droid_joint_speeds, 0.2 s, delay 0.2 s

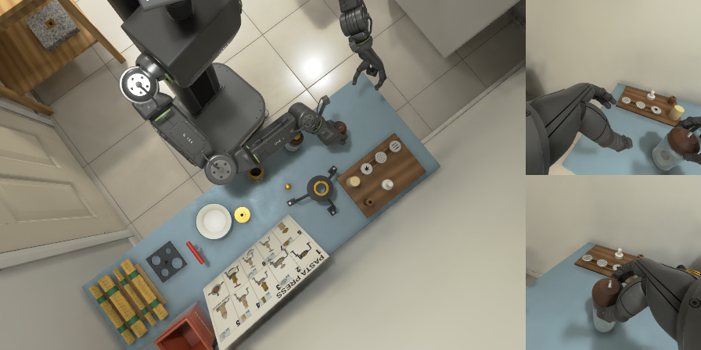R joints 69 10 -86 89 28 -64 110, 556 136 131, 9 53 -84, 98 -18 0, 47, tips 13 9 104, 20 69 105, 5 68 105, -8 36 47, -18 35 43. L joints 49 82 -60 121 45 -37 103, 526 292 200, 34 -60 -72, -87 -50 0, 62, tips 13 -2 105, 20 -77 105, 5 -76 105, -8 -34 55, -18 -32 50. Torso joints 691. Base. Camera 525 -231 1255, -5 7 -100, 75 66 0

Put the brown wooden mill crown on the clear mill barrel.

[0.01, -0.01, 0.01, 0.00, 0.01, -0.01, -0.01, 0.41, 0.000, -0.057, 0.005, 0.005, 0.030, 0.005, 0.000, 0.031, 0.005, 0.000, 0.000, 0.000, 0.000, 0.000, 0.000, 0.01, 0.01, 0.01, 0.00, 0.03, -0.01, -0.02, 0.53, 0.000, -0.039, 0.000, 0.000, 0.036, 0.000, 0.000, 0.035, 0.000, 0.000, 0.000, 0.000, 0.000, 0.000, 0.000, 0.000, 0.000, 0.000, 0.00]
